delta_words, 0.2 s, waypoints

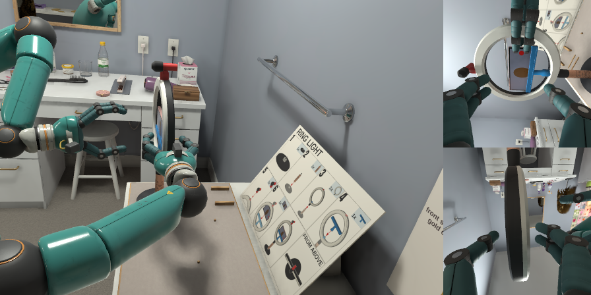R -91 354 726, -31 -1 95, -95 0 -31, 60, tips 0 -39 145, 12 38 147, -12 38 147. L -211 348 746, 88 -2 48, 1 100 2, 90, tips 0 54 145, 12 -53 147, -12 -52 147. Base. Camera 1372, 5 44 90, 99 -12 0

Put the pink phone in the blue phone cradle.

R right 8 up 1 near 27 tipnear 1 cw 1 open 7t500496500i500503500m500503500 L left 10 down 3 near 5 tipaway 0 open 1t500500500i500500500m500500500 B500500500
